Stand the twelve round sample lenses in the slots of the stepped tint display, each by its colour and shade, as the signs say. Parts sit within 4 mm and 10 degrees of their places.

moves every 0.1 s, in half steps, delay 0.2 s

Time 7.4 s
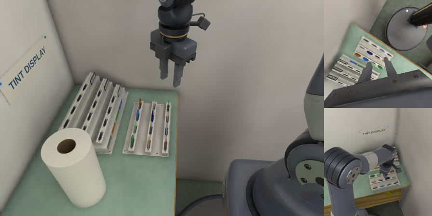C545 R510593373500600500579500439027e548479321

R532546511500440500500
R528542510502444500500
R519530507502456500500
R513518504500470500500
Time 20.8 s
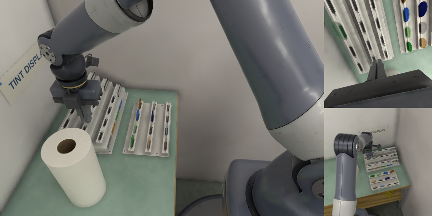C545 R447616355501600500600499493002e505505326

hold
hold
hold
R502502500
R502508500
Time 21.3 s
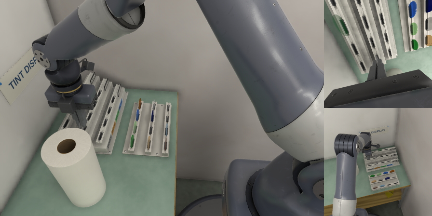C545 R446618355500600499600500493002e505506326

R502510500
R502508500
R502510500
R502510500
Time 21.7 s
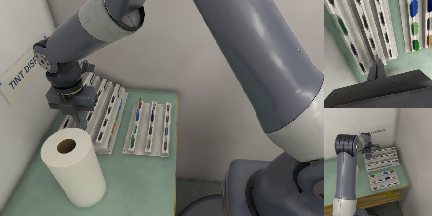C545 R446620355500600500600500493002e504507327

R502508500
R502508500
hold
hold
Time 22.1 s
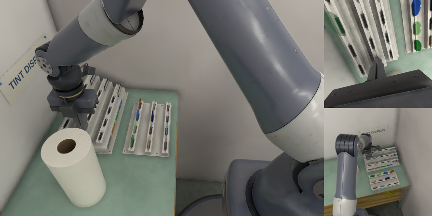C545 R446622355500600499600500493002e503508327

R502502500500500500512
hold
hold
hold
R502490500500500500509
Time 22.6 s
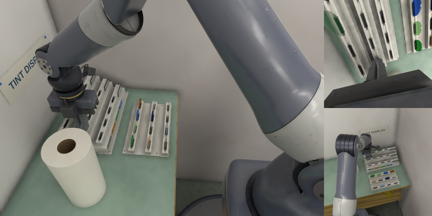C545 R446622355500600500600500493014e503508327

R502472500
R504456501
R511452502
R527462504
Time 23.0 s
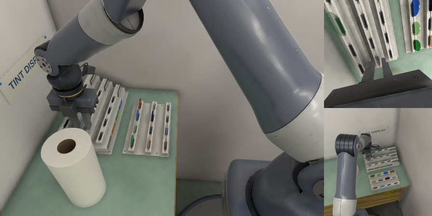C545 R446618355500600500600500493023e505505326

R554480508
R577494510
R593498514
R601500514
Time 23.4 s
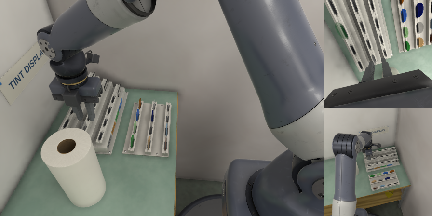C545 R457612357500600500600500493023e512498326

R604502516
R600508515
R601522514
R601534514
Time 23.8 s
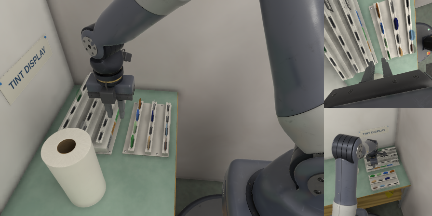C545 R476613360500600500600500493023e524491327

R604542516
R591542514
R577546510
R550544506
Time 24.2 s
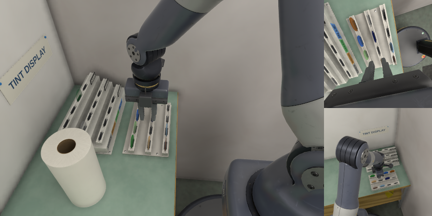C545 R498621363500600499600500493023e530490333

R527546504
R508538501
R502528500
R500518500
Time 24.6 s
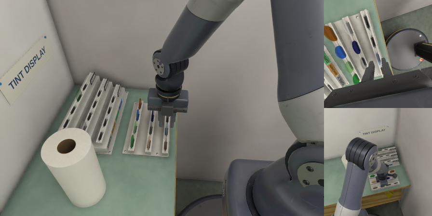C545 R508631364500600499600500494023e529495340

hold
hold
hold
R502498498500500500477
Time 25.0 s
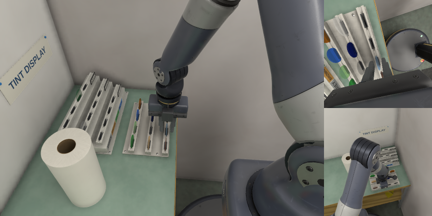C545 R508634365500600500600500493023e527497342

hold
R500500500
hold
hold
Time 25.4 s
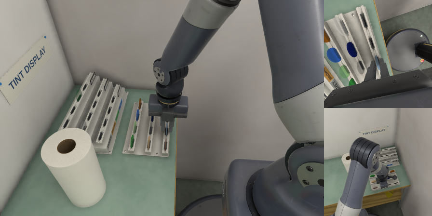C545 R508634364500600500600500493004e527497342

hold
R502488500
R500462500
R493442505
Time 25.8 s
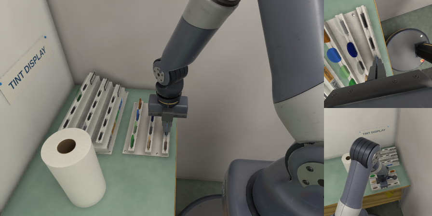C545 R508632364500600500600500493002e528496341

R474438516
R448448532
R425476548500500500500
R410494559
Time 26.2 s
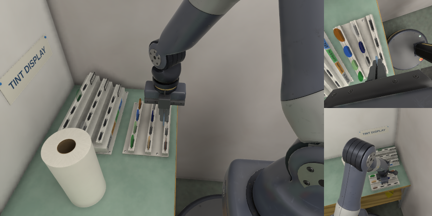C545 R502621368500600500600500493002e531491335

R406502561
R406500561
R406500561
R410502561
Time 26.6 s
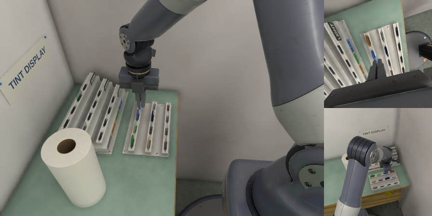C545 R482620382501600500600499493002e522500341

R410504559
R427508548
R456516529
R480516513
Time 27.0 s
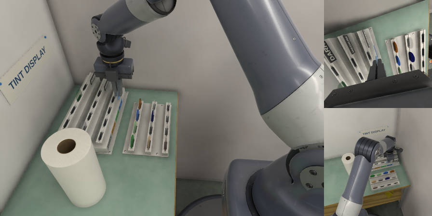C545 R463621394501600499600499493002e512513347

R494508503
hold
hold
R502498500
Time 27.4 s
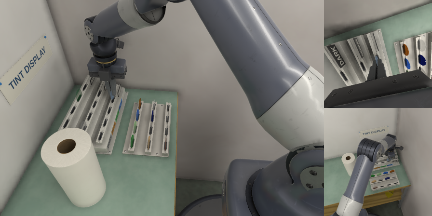C545 R460624396500600500600500493002e510516349

R502500500
R500506500
R500508500
R502508500
R502508500
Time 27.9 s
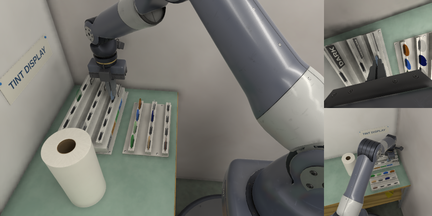C545 R460625396500600500600500493002e510517349

R502508500
R502508500
R502508500
R502506498
